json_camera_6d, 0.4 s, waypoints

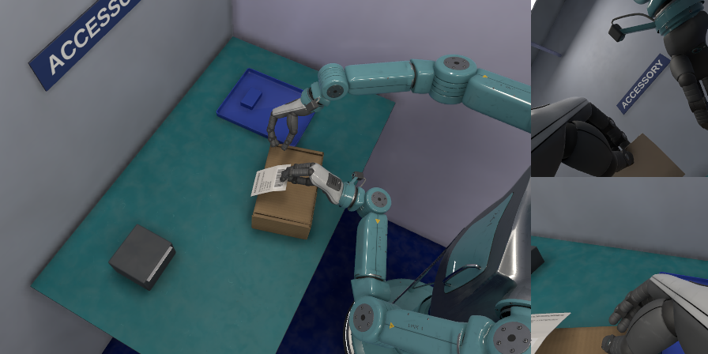R 38 -90 1146, -17 90 40, -80 -36 47, 16, tips 15 32 124, 21 62 126, 4 62 125. L 54 -1 1059, -88 1 47, 40 54 74, 0, tips 15 -41 124, 21 -52 125, 4 -52 125. Base. Camera 1902, 3 -49 -87
{"right": {"position": [0.038, -0.090, 1.146], "rotation": [-0.570, 0.245, -0.785, -0.804, -0.364, 0.470], "gripper": 0.016, "thumb": [0.015, 0.032, 0.124], "index": [0.021, 0.062, 0.126], "middle": [0.004, 0.062, 0.125]}, "left": {"position": [0.054, -0.001, 1.059], "rotation": [0.248, -0.839, 0.483, 0.396, 0.543, 0.740], "gripper": 0.000, "thumb": [0.015, -0.041, 0.124], "index": [0.021, -0.052, 0.125], "middle": [0.004, -0.052, 0.125]}, "base": [0.000, 0.000, 0.000]}

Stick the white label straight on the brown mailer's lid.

{"right": {"position": [0.038, -0.090, 1.147], "rotation": [-0.567, 0.245, -0.786, -0.805, -0.364, 0.468], "gripper": 0.016, "thumb": [0.015, 0.031, 0.124], "index": [0.021, 0.062, 0.126], "middle": [0.004, 0.063, 0.126]}, "left": {"position": [0.098, -0.027, 1.075], "rotation": [0.222, -0.843, 0.490, 0.386, 0.538, 0.749], "gripper": 0.000, "thumb": [0.015, -0.049, 0.121], "index": [0.021, -0.048, 0.123], "middle": [0.004, -0.049, 0.124]}, "base": [0.000, 0.000, 0.000]}
